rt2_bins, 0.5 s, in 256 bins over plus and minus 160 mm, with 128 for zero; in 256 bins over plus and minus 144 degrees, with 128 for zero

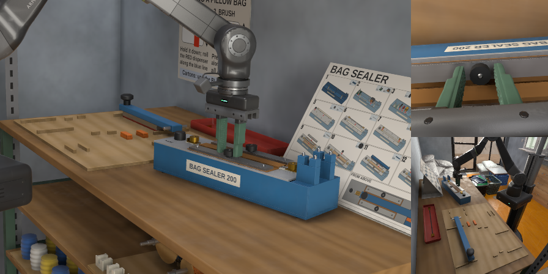R 475 -398 97, 0 0 -100, 2 100 0, 35. Base. Camera -607 -1275 461, 73 64 -24, 67 -75 4

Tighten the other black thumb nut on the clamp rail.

0 128 128 128 128 128 182 174 128 128 128
